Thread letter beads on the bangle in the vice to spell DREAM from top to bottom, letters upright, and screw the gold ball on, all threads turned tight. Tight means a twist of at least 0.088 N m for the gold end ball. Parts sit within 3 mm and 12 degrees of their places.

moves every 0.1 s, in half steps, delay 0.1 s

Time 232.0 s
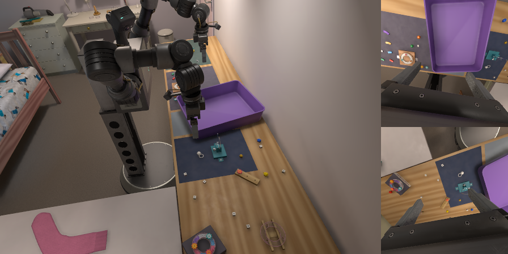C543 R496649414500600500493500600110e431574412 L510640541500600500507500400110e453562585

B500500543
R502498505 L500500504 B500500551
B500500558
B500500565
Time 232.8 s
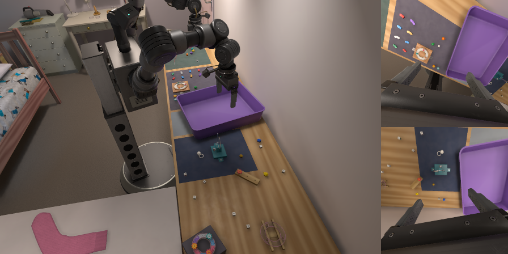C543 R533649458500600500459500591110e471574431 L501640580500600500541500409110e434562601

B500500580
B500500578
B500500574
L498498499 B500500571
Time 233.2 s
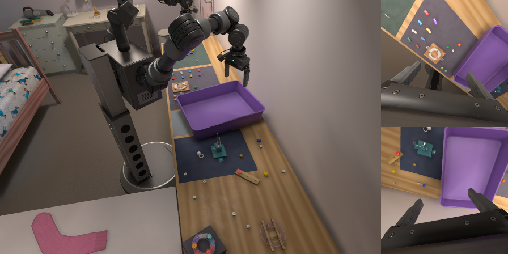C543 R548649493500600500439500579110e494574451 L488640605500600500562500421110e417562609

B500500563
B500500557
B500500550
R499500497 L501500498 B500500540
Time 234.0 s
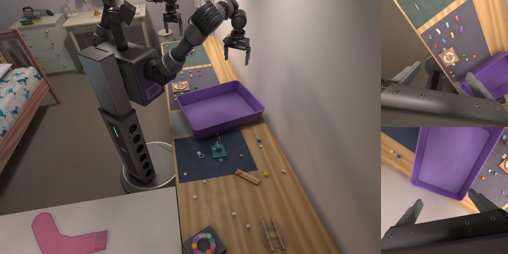C543 R554649535500600500420500559110e514574484 L466640627500600500580500441110e395562612

B483500500
R498498495 B468500499
L493494492 B455500499
B446500499
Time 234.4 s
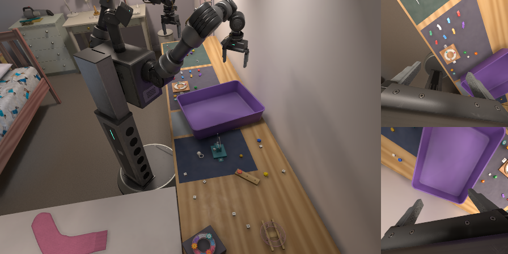C543 R549650528499600499420500559110e511574479 L462641620500600499581500441110e391562606

B442500500
B443500500
B450500500
B461500500
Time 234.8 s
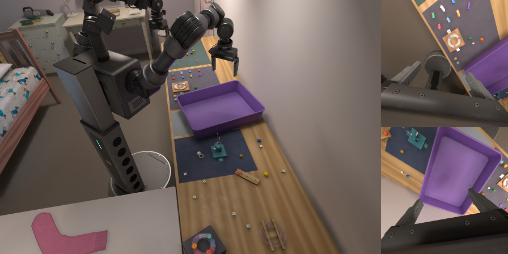C543 R533649506500600500420500559110e496574459 L446640599500600500580500441110e377562586

B473500500
B488500500
hold
hold
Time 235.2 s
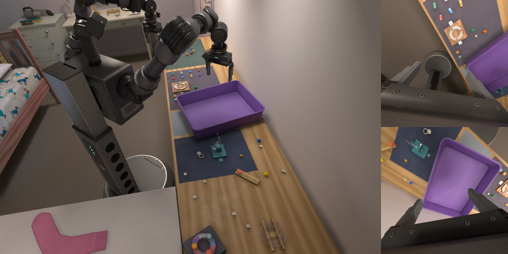C543 R527649498500600500420500559110e489574448 L440639590500600500580500441110e369562576

hold
hold
hold
hold
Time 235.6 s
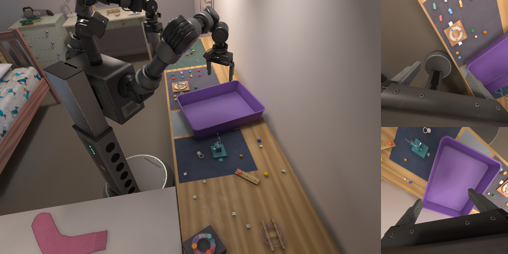C543 R528649499500600500420500559110e489574449 L441640591500600500580500441110e370562577

hold
hold
hold
hold
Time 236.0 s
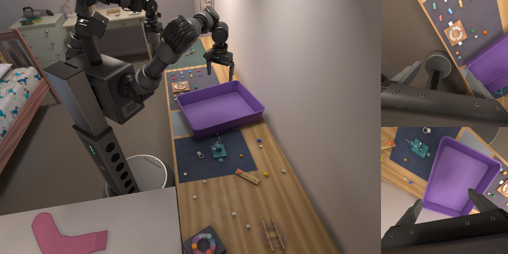C543 R528649499500600500420500559110e489574449 L441640592500600500580500441110e370562577

R507510490500498500460
R520524480500494500460
R538544464500486500460
R553562449500478500460
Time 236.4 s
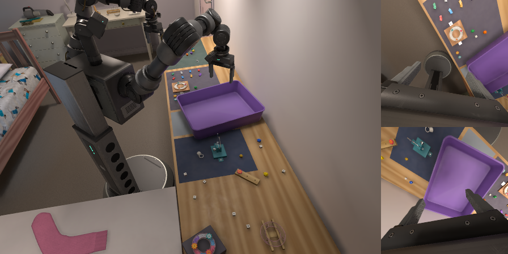C543 R531652496500600500418500557092e490575448 L441640592500600500580500441110e370562577

R563576438500470500460
R566582435500466500460
R569584434501460498470
R568584436499458497500
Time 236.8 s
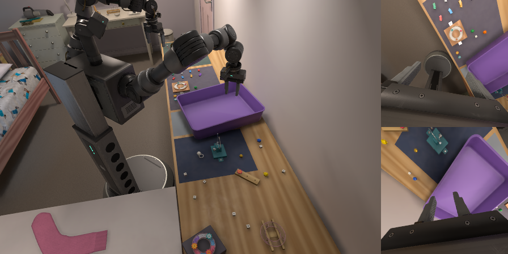C543 R544668484499600500408499538034e497584443 L441640591500600500580500441110e370562577

R567586434499456497500
R566586435499454497500
R565586437501454498500
R565586437500456500500
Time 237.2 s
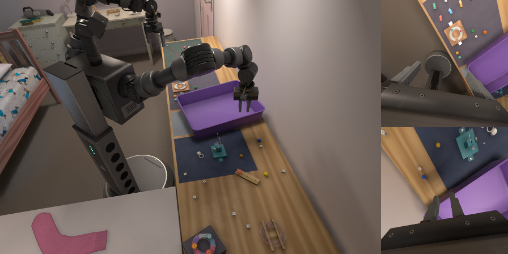C543 R557686471500600500400500507026e504594441 L441640591500600500580500441110e370562577

R563588436498458499500
R562590440499460497500
R558592443501464498500
R553588449501470498500
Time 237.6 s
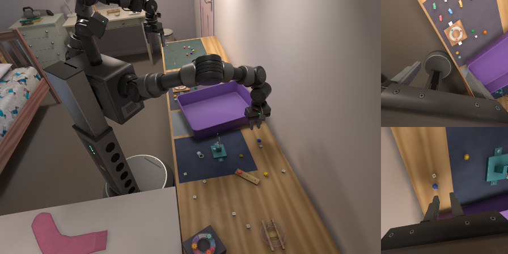C543 R571707456499600500403499475026e514610444 L441640591500600500580500441110e369562577

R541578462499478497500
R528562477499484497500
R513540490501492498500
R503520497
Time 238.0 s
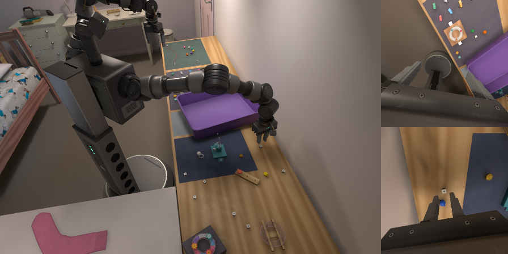C543 R578719450499600500407499464026e519619447 L441640591500600500580500441110e370562577

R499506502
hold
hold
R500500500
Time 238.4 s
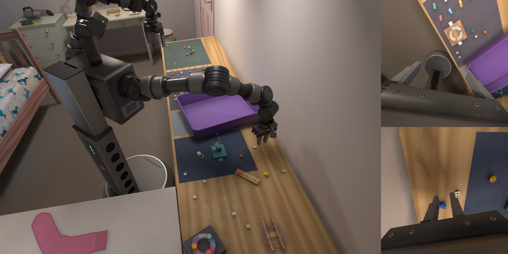C543 R578721450500600500407500463026e519621447 L441640591500600500580500441110e370562577

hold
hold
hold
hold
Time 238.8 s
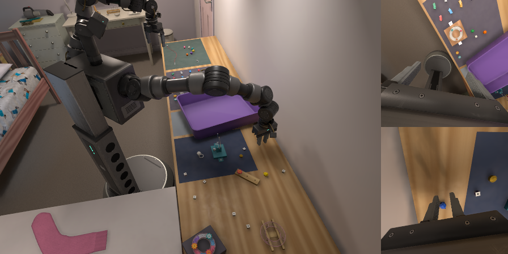C543 R578721450500600500407500463026e519621447 L441640591500600500580500441110e370562577

hold
R497484501500498500500
R494466499
R477450498500498500500
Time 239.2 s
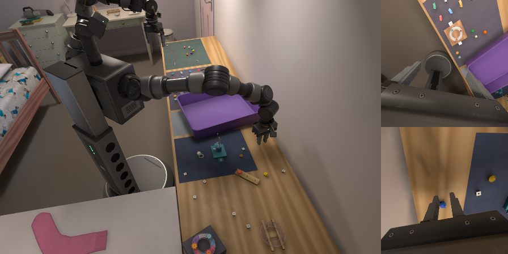C543 R577718450500600500407500463026e518618446 L441640591500600500580500441110e370562577

R457450494500496500500e469448466
R438474492500494500500e464456453
R432508489e467478450
R446538493500496500500
